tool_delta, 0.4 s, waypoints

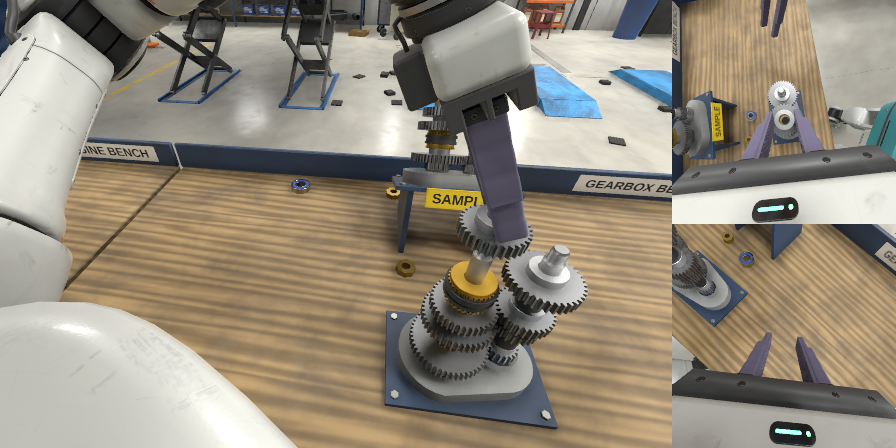R 470 311 203, -20 89 41, 90 0 43, 46. L 150 178 232, 45 89 -6, -14 0 -99, 38. Base. Head 40 40. Camera 456, 0 65 76, 100 0 0

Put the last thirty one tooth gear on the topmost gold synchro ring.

R500500500 L493499514500500500490 B500500500
